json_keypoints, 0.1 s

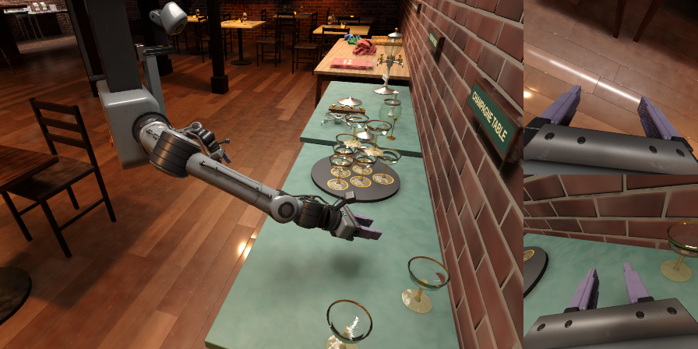R 479 -797 855, 86 -32 -39, -35 -94 0, 42. L 468 254 530, 42 -25 -87, -54 -84 -2, 94. Base. Camera -103 -1234 1450, 40 75 -53, 88 -48 -1
{"right": {"points": [375.7, -759.2, 902.6, 489.9, -768.2, 855.3, 468.5, -826.4, 855.2]}, "left": {"points": [417.3, 284.0, 635.0, 437.4, 206.4, 529.1, 498.9, 302.3, 531.7]}, "base": [0.0, 0.0, 0.000]}

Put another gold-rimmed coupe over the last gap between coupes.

{"right": {"points": [354.0, -802.0, 888.6, 468.1, -812.0, 841.3, 446.2, -869.9, 841.2]}, "left": {"points": [417.3, 284.3, 635.2, 437.4, 206.7, 529.3, 498.9, 302.6, 532.0]}, "base": [-0.1, -0.1, 0.000]}
